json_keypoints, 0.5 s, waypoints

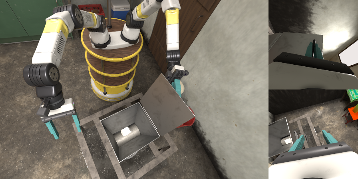R 831 -430 577, 53 0 -85, 1 -100 0, 77. L 853 56 683, 90 -43 3, -1 4 100, 10. Camera 1008 -293 1175, -42 30 -86, 34 93 15
{"right": {"points": [767.1, -430.9, 678.4, 830.2, -382.2, 576.5, 831.0, -478.8, 576.6]}, "left": {"points": [744.0, 107.3, 679.5, 852.5, 56.9, 697.7, 852.8, 55.6, 667.9]}}

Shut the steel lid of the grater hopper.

{"right": {"points": [766.3, -429.6, 678.5, 829.4, -380.9, 576.7, 830.2, -477.5, 576.8]}, "left": {"points": [765.7, -18.3, 725.2, 874.2, -68.5, 711.0, 873.1, -61.7, 692.2]}}
